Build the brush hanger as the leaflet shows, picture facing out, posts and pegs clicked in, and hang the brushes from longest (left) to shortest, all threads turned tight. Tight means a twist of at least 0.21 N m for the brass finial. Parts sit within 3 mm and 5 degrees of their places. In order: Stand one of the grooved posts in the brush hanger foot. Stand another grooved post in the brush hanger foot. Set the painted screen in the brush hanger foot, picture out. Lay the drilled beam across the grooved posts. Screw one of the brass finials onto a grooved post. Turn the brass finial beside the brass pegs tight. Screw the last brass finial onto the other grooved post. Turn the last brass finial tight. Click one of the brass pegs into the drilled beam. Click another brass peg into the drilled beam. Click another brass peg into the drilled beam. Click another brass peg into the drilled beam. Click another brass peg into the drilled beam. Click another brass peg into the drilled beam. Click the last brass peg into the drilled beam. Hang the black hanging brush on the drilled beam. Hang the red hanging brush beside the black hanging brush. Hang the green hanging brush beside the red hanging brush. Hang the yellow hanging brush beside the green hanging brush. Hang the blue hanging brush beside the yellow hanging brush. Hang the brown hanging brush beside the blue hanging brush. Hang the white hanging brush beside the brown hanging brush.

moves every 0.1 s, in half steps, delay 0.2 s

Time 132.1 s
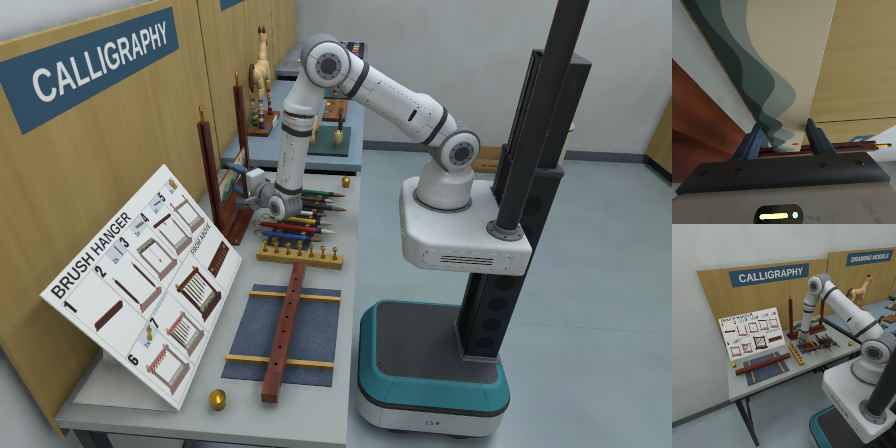C535 R423651521426499567500400499066e492562487

R500496500500500500535
hold
R500500500
hold
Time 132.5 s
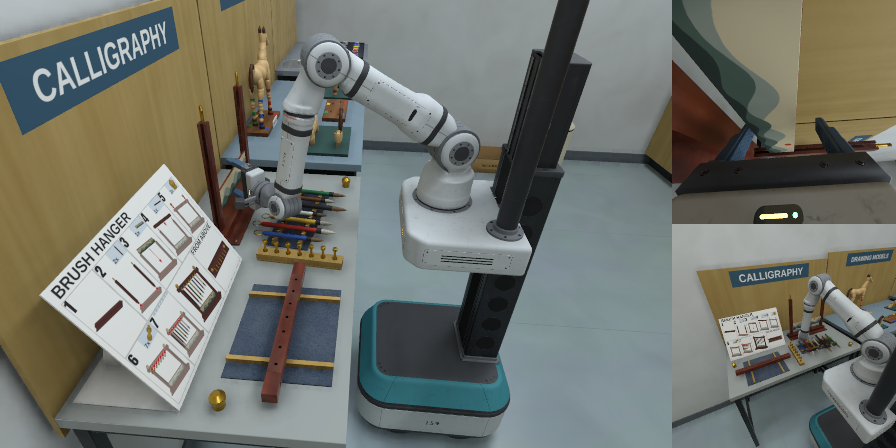C535 R423651521425499567500400499097e492562488

hold
hold
R497502499500500494500
R492508501498500484500
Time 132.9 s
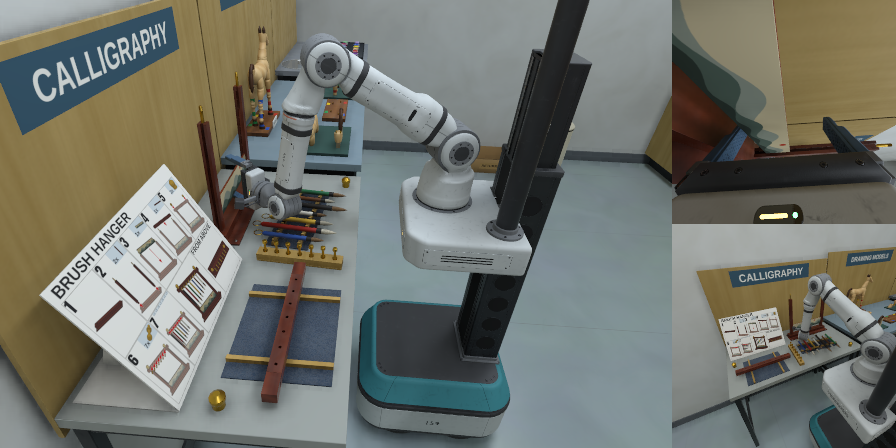C535 R423651521425499567500400500110e492562487

R487514501498500473500
R484520502497500467500
R489518500498498468500
R502510499497498477500
